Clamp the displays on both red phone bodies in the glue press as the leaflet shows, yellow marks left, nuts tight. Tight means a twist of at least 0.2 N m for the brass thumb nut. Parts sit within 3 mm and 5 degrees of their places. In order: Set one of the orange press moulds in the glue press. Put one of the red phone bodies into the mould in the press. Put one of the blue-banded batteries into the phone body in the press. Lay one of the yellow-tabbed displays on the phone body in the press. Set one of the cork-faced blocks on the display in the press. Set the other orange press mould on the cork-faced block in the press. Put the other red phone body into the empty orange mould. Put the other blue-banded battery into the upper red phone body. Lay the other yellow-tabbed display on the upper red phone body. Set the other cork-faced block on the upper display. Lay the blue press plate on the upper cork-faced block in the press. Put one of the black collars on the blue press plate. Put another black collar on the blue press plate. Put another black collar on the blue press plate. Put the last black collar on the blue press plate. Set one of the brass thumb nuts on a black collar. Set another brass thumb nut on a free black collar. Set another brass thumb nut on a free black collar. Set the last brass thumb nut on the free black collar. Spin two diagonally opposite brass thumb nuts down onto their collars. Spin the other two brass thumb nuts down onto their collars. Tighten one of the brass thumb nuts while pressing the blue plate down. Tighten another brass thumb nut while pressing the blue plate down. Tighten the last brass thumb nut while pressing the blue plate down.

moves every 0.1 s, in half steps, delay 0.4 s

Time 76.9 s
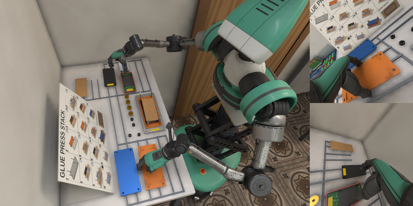C551 R461707477501600500411501545071t515504625i524590625m507590625r490540566l478539560e540694519 L507733348500600500598500521084t515503625i524403626m506404625r490460565l479461559e607707322

L500444522
L500434543i499510501r500499497l500499498
L499432567500498500500
L497438585
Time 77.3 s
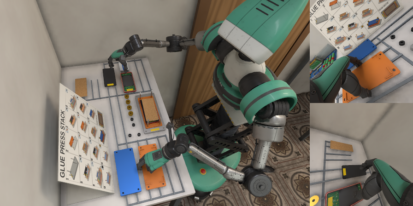C551 R461707477501600500411501545071t515504625i524590625m507590625r490540566l478539560e540694519 L507733348500600500598500521083t515502625i523404626m506404625r490460561l479460556e607707322

L497448595r500499498l500499498
L497458599
L498474604
L499488608r500499499
